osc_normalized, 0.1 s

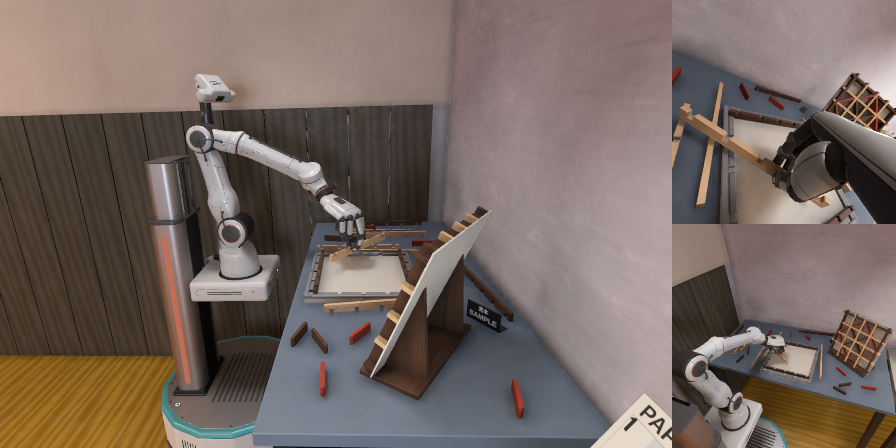R 506 -105 85, 10 -8 -99, 79 -60 13, 5, tips 21 54 176, 33 80 178, 9 80 177, -14 60 80, -31 59 72. Base. Camera 504 -1375 554, -4 96 -29, 100 3 -3

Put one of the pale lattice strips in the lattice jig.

[0.012, -0.060, 0.001, 0.005, 0.005, 0.072, 1.00, 0.000, 0.000, 0.000, 0.000, 0.000, 0.000, 0.000, 0.000, 0.000, 0.000, 0.000, 0.000, 0.000, 0.000, 0.000, 0.000, 0.000, 0.000]
